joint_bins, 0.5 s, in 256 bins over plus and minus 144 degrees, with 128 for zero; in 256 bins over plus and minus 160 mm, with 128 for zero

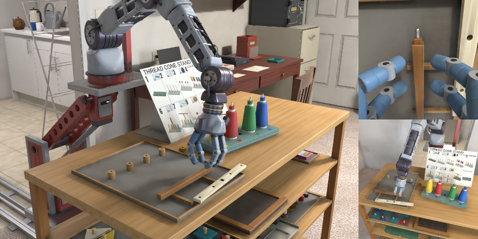R joints 12 61 74 -17 44 1, 873 -192 57, -1 -21 -98, 100 0 -1, 30, tips 18 -23 146, 18 23 147, -18 23 146, -18 -23 147. Torso joints 535. Base. Camera 1521 -1093 564, -61 73 -32, 77 64 0

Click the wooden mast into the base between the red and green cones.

128 130 127 128 127 129 61 128 128 128 128 128 128 128 128 128 128 128 128 128 128 128 128
